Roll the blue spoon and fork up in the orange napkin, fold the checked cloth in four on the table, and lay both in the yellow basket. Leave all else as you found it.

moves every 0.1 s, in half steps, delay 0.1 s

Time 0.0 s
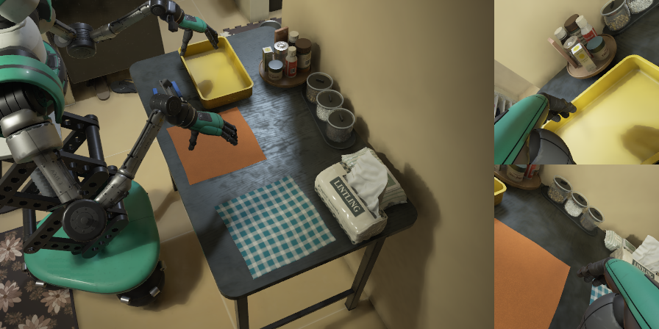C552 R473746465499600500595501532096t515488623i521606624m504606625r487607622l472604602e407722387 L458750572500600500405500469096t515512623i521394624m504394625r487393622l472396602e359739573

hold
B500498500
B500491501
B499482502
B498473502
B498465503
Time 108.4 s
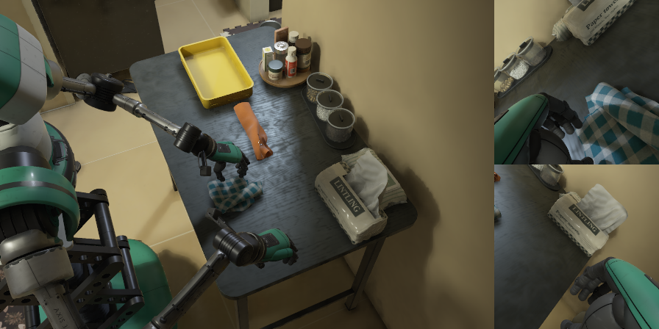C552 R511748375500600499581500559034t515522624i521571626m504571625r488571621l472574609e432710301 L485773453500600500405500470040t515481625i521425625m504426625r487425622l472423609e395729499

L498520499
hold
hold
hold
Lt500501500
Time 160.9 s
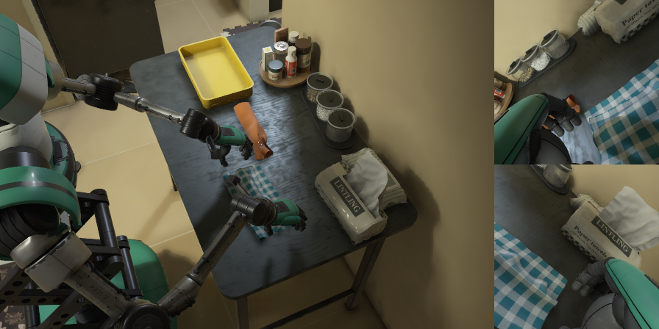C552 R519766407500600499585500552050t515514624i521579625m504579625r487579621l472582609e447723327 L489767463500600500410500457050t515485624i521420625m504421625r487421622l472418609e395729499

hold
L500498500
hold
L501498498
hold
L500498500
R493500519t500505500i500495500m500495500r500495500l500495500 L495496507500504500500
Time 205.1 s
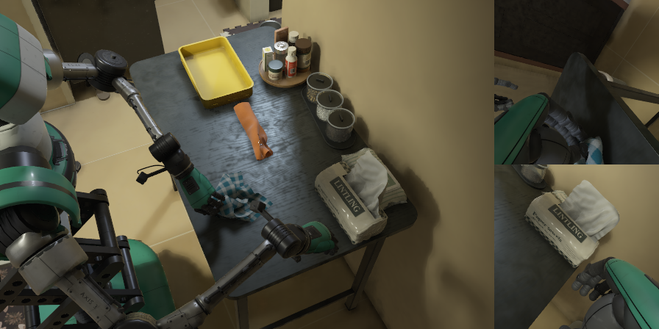C552 R534750380500600499580500560050t515515624i521579625m504579625r487580622l473582609e448711316 L472769423541590516464500593000t515462624i521447626m504449625r487453622l472451609e399717508

L500498500
Lt501490496i500506498m500501499r500497500l499496501
L500496500t501504499i500493500m499489500r499486501l498485502
Lt500516500i500479501m499478501r499478500l499478501
L500494500t500520501i499479500m500482500r500477500l501481500
L499490502i500484499m500486500r501486499l502488499
L501470504498500506500t500508500i500494499r501492499l502492499
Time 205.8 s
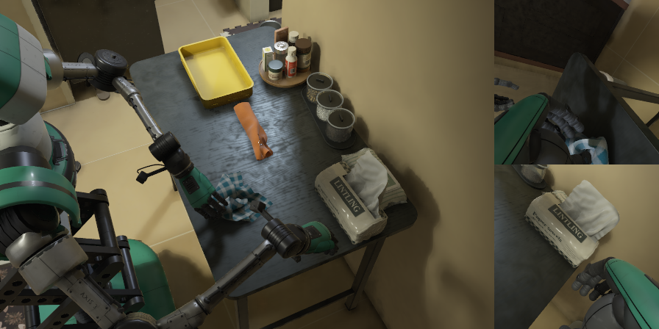C552 R534750380500600499580500560050t515515624i521579625m504579625r487580622l473582609e447711316 L472768423541590516464500593032t515476625i521429626m504430625r487430622l471430610e399716508

L499454508496498511500
L501448515493494514500
L502456524491490514500
L504472531490480511500
L504486536489470507500
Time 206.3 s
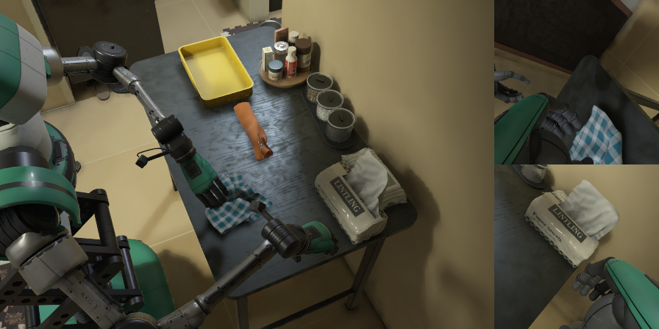C552 R534750380500600499580500560050t515515624i521579625m504579625r487580622l473582609e447711316 L472759426533594513460501592040t515481624i521425626m504426625r487425621l473424610e400711511

L502494541490464505500e477502517
L502496541490464505500
L505498544488464504500
L506498543488464504500
L503498544490464505500
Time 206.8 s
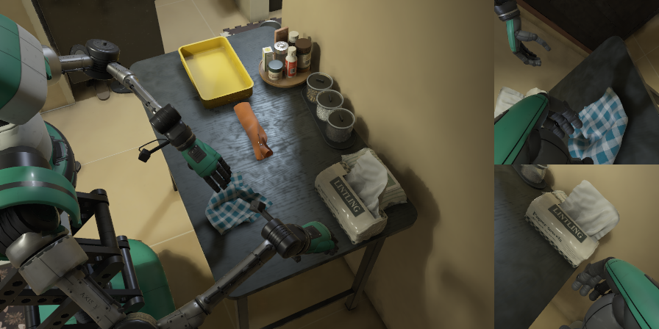C552 R534750380500600499580500560050t515515624i521579625m504579625r487580622l473582609e448712316 L473757436523597512435507576040t515481624i521425626m504426625r487425621l473424610e394712515

L501498543490464505500
L503498544490464505500
L503498544490464505500
L504498542490466505500
L504498542490466505500
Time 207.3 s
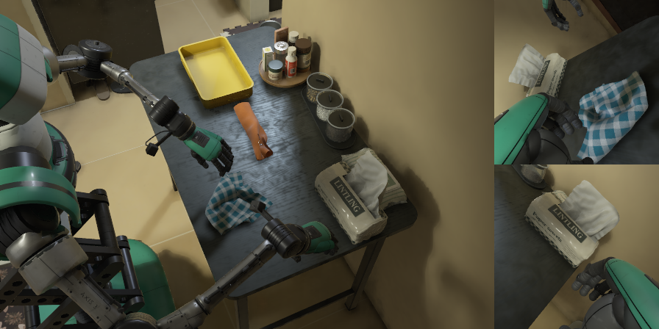C552 R534750380500600499580500560050t515515624i521579625m504579625r487580622l473582609e448712316 L474756448515599508412509547040t515481624i521425626m504426625r487425621l473424610e388714518

L503500544490464505500
L504502542490464505500
L506504536492464505500
L505504532494464506500
L505506527495464507500e506504494
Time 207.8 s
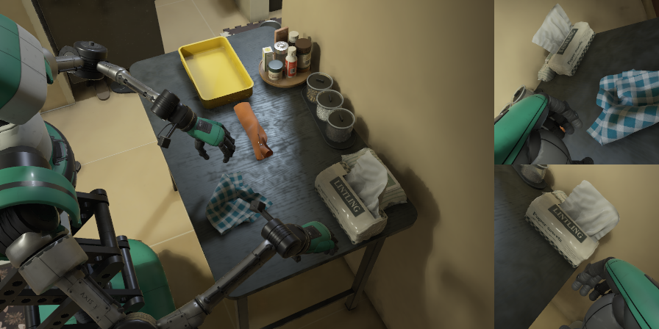C552 R534749380500600499580500560050t515515624i521579625m504579625r487580622l473582609e448712316 L475757457509600503402508520040t515481624i521425626m504426625r487425621l473424610e384715519

L507508528495464507500e511502493
L507508528495464507500
L506508525495466507500
L503504516498478506500
L502502507
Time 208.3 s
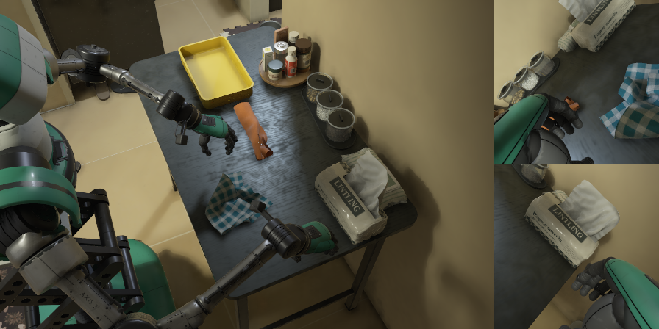C552 R534750380500600499580500560050t515515624i521579625m504579625r487580622l473582609e448712316 L476759465501600500401501485040t515481624i521425626m504426625r487425621l473424610e386717517

hold
hold
L533520484500492500500t500499500i500501500r500502500l500501500
L563540467500484500500t500494500i500503500m500501500
L564552464500484500500t500498500i500502500
